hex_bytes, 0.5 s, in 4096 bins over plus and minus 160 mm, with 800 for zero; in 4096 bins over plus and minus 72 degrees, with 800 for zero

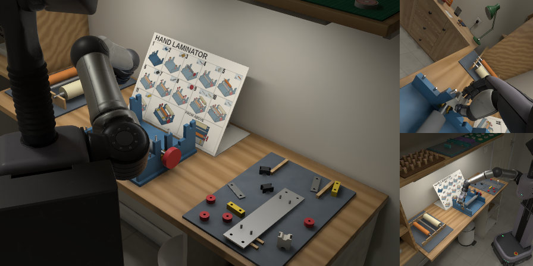R -276 791 1395, 0 100 -5, -74 3 67, 15, tips 12 26 104, 18 53 105, 3 54 105, -11 68 102. Base. Camera 1779, 1 54 84, 100 -2 0

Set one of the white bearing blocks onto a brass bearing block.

7F5802912800800800FFF800800800800800800800800800800800800800800800
